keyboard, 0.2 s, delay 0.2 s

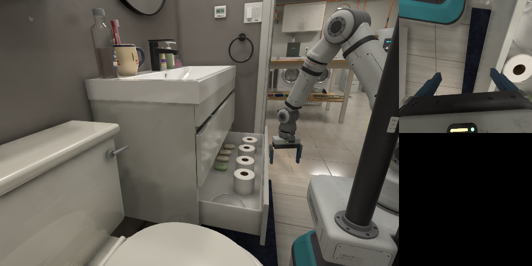R 390 480 890, 4 100 0, -100 4 6, 110. Camera 969, -1 35 94, 100 2 0

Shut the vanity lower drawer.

> a3 f26 w1 e3
